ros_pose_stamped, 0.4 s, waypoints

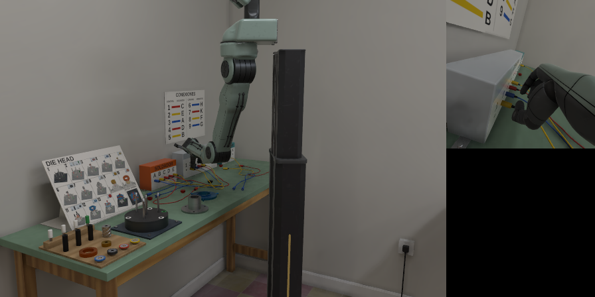R 297 -685 75, 13 -47 -87, -53 -77 34, 9, tips 22 36 128, 24 76 130, 8 53 89, -13 48 79. Base. Camera 132 1633 586, 1 -98 -18, -100 -1 0
pose: {position: {x: 0.2975, y: -0.6845, z: 0.0751}, orientation: {x: 0.933, y: -0.255, z: 0.129, w: 0.218}}
gripper: {position: 0.0093}
thumb: {thumb_x: 0.0221, thumb_y: 0.0360, thumb_z: 0.1282}
index: {index_x: 0.0237, index_y: 0.0762, index_z: 0.1304}
middle: {middle_x: 0.0082, middle_y: 0.0525, middle_z: 0.0892}
ring: {ring_x: -0.0134, ring_y: 0.0484, ring_z: 0.0790}
base: {forward: 0.0000, left: 0.0000, turn_left: 0.000}

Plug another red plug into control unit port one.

pose: {position: {x: 0.2906, y: -0.6805, z: 0.0824}, orientation: {x: 0.933, y: -0.255, z: 0.129, w: 0.218}}
gripper: {position: 0.0094}
thumb: {thumb_x: 0.0219, thumb_y: 0.0354, thumb_z: 0.1282}
index: {index_x: 0.0232, index_y: 0.0768, index_z: 0.1303}
middle: {middle_x: 0.0082, middle_y: 0.0523, middle_z: 0.0890}
ring: {ring_x: -0.0134, ring_y: 0.0481, ring_z: 0.0793}
base: {forward: -0.0001, left: 0.0000, turn_left: 0.000}
